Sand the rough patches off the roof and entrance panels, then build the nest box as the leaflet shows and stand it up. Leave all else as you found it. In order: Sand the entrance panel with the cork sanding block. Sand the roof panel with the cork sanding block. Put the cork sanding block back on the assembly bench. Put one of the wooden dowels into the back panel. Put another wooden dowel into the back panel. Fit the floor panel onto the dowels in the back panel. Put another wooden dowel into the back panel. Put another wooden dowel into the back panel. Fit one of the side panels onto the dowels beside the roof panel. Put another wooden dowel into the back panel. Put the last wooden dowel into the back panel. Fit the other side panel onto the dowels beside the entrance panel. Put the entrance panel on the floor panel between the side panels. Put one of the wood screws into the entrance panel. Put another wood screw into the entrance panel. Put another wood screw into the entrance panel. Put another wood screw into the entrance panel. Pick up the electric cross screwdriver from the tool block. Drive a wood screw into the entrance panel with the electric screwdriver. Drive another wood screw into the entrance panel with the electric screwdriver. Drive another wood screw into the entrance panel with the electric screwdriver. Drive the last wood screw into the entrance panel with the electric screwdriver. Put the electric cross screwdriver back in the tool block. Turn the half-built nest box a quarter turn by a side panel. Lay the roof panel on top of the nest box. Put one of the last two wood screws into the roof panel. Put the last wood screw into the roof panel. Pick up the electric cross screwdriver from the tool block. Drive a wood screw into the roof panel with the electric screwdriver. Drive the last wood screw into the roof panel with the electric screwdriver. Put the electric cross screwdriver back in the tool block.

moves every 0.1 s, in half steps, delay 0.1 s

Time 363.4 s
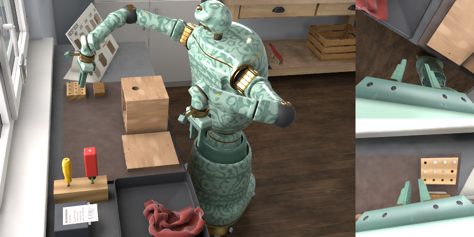C536 R406774679477597491463500593020e459707744 L539755566500600500450500587044e609708552

R464540525499526506500
hold
R500498500
R502496501500500500500
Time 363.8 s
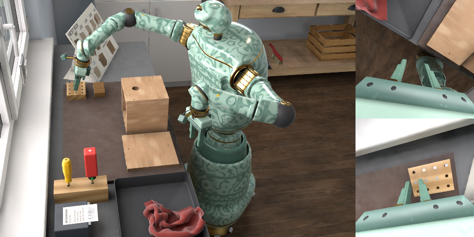C536 R400781684473596494479500598020e458711744 L538755566500600500450500587044e609708552

R500498500
hold
R503502499
R504514500
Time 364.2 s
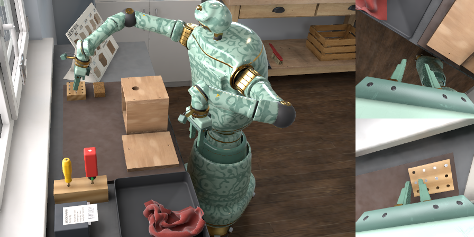C536 R400781684473596494479500598020e458711743 L539755566500600500450500587044e609708552

R503528502
R502530504
R502522501
R502510501
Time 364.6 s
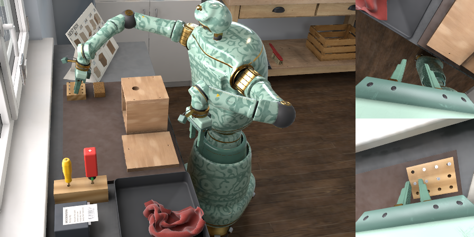C536 R400787684473596494479500598020e457714744 L538755566500600500450500587044e609708552

hold
hold
R500498500500498500480
hold
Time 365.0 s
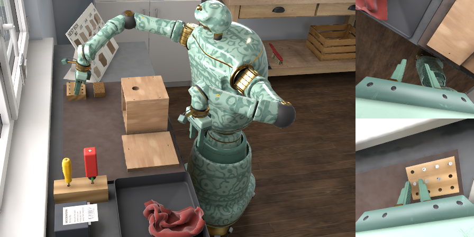C536 R400787684473596494478500598007e457714744 L538755566500600500450500587044e609708552

R500500500500500500500
hold
hold
hold
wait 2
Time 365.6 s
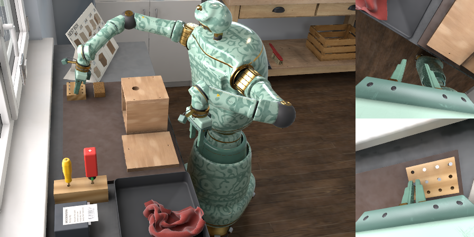C536 R400787684473596494478500598006e457714743 L539755566500600500450500587044e609708552

R502482501
R502466501
R502456501
R507454497
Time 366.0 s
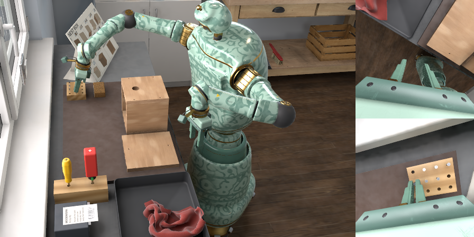C536 R400784684473596494478500598006e458713744 L538755566500600500450500587044e609708552

R525442482e507464497
R547426465e509450489
R570426444e512446484
R584440433e512452472
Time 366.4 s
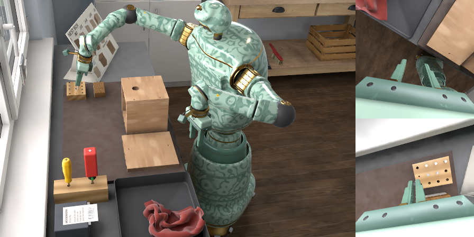C536 R406770679472596494478500598006e460703743 L538755566500600500450500587044e609708552

R590448428e513452463
R590450428499498497500e515450455
R592446427e518450450
R594446428
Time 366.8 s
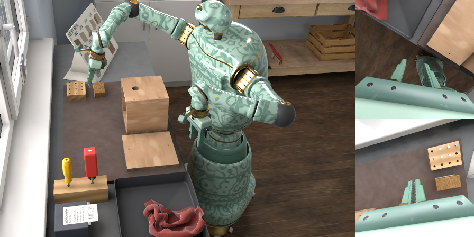C536 R424759664473596494478500598006e463692734 L538755566500600500450500587044e609708552

R591448429
R590448428501500498500
R591446429
R591446429
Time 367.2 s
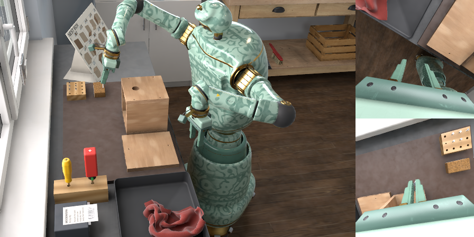C536 R440749650473596494478500598006e467685725 L538755566500600500450500587044e609708552

R591448429
R591448429
R591448429
R588456431498498499500
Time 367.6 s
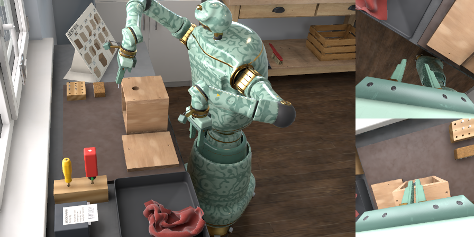C536 R461737633473596494478500598006e479675707 L538755566500600500450500587044e609708552

R573500443
R556542457
R529542475
R510516492
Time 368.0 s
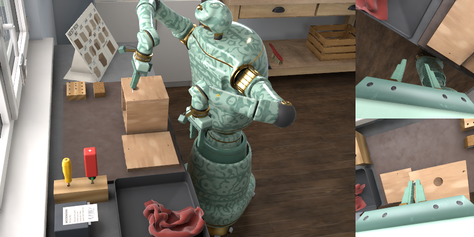C536 R475739622473596494478500597006e484675696 L539755566500600500450500587044e609708552

hold
hold
R498506499498502499500
R497514498496504500500
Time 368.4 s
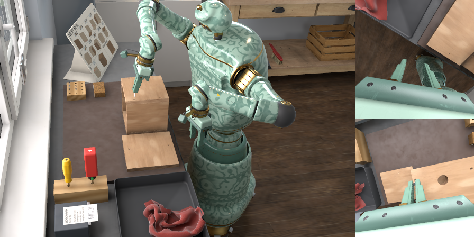C536 R475739621473596493478501597006e484676697 L539755566500600500450500587044e609708552

R497512501
R497506501
R497502501
R497504501
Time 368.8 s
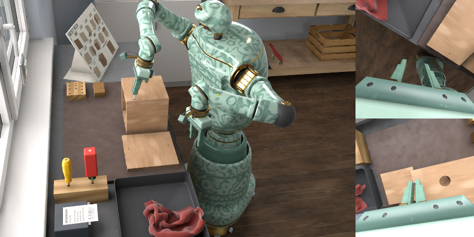C536 R475742621473596492479502598006e483676697 L539755566500600500450500587044e609708552

R499506502
R503508502
hold
hold
